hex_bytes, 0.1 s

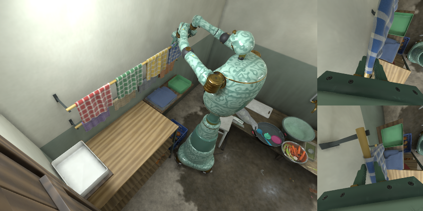R 305 814 1588, -31 91 27, 68 42 -61, 23. L 169 814 1433, -31 91 28, 68 42 -60, 23. Base. Camera 2275, 3 76 65, 100 -4 0

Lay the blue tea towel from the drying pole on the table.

8027FD7F28027F87F5D137FF8007F18067F97F3D27800800800
